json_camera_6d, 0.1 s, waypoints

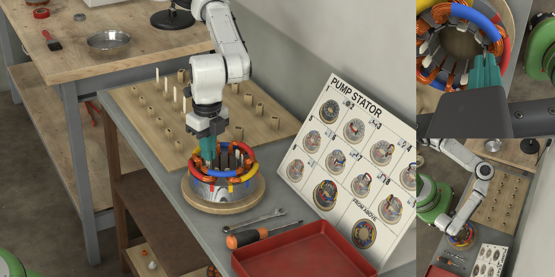R 0 37 1534, 2 83 56, -76 38 -53, 2. Base. Camera 1007, -1 -84 -55
{"arm": {"position": [0.000, 0.037, 1.534], "rotation": [0.651, 0.411, -0.637, -0.758, 0.376, -0.533], "gripper": 0.002}, "base": [0.000, 0.000, 0.000]}

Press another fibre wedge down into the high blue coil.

{"arm": {"position": [0.000, 0.037, 1.536], "rotation": [0.650, 0.373, -0.662, -0.758, 0.373, -0.535], "gripper": 0.000}, "base": [0.000, 0.000, 0.000]}
